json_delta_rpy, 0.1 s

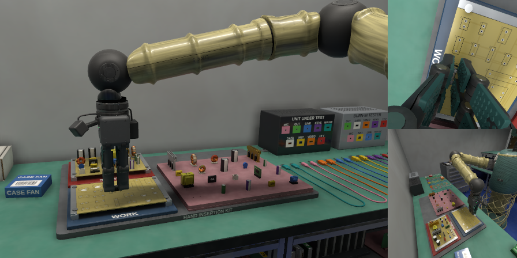R 756 23 90, -1 -1 -100, 97 -24 -1, 8. Camera 144 251 359, 80 -56 -23, -57 -82 3

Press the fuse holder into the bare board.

{"arm": {"position": {"x": 1.6, "y": 5.0, "z": -0.4}, "grip": 0.00}}
